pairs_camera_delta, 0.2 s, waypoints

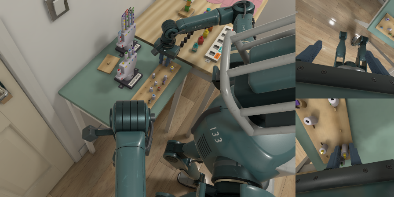R 81 -179 1128, -6 53 85, -85 -47 24, 23. L -42 146 578, -5 54 84, 25 -81 53, 110. Base. Camera 877, 5 -54 -84

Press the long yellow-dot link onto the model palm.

R: position x=+0 y=+0 z=+0 grip=-22 | base forward=+0 left=+0 turn_left=+0.0
